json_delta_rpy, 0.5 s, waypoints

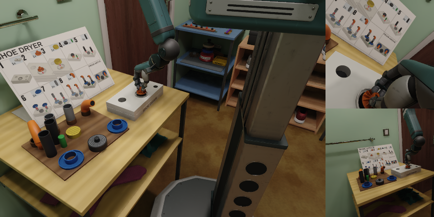R 351 -149 89, 9 1 -100, 82 -57 7, 5, tips 16 38 124, 23 58 125, 7 58 125. Base. Camera 104 637 577, 15 -79 -59, -98 -20 2

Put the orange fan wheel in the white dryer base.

{"arm": {"position": {"x": 0.0, "y": 0.5, "z": -21.1}, "rotation": {"roll": -0.5, "pitch": -0.1, "yaw": 0.6}, "grip": 0.00, "thumb": {"thumb_x": 0.5, "thumb_y": 14.4, "thumb_z": -5.1}, "index": {"index_x": -1.4, "index_y": -6.9, "index_z": -2.4}, "middle": {"middle_x": -0.5, "middle_y": -7.8, "middle_z": -3.5}}}
